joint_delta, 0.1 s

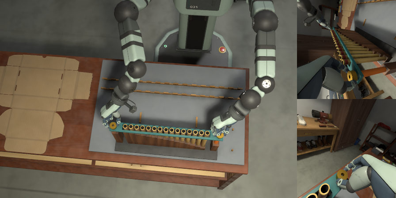R joints 126 19 38 61 61 -4 28, 695 -325 257, 42 16 -89, 34 -94 0, 11, tips 13 23 104, 14 56 105, 6 38 53, -8 35 48. L joints 126 0 -3 55 -41 -28 -59, 697 96 258, 50 8 -86, -16 99 0, 13, tips 13 -22 104, 13 -56 105, 6 -38 53, -8 -36 47. Torso joints 680. Base. Camera 1066 -75 1664, -33 -8 -94, -10 99 -5

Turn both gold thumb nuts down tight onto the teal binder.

R462438511444594531665489t501514496i502484495m500500500r500500500 L423555540378388427406487t498494499i501506498m500501501r500499499 B500500500
